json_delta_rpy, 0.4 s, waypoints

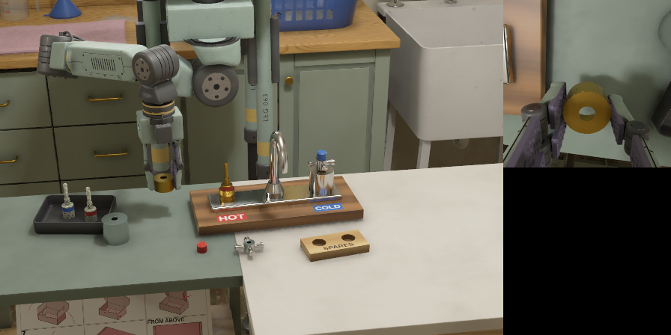R 564 -133 84, 0 0 -100, 17 -99 0, 39. Camera 2087 -123 838, -89 10 -44, 12 99 -2

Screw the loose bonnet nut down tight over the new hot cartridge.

{"arm": {"position": {"x": 9.2, "y": 51.4, "z": 72.8}, "rotation": {"roll": 0.0, "pitch": -0.1, "yaw": 2.5}, "grip": 0.24}}
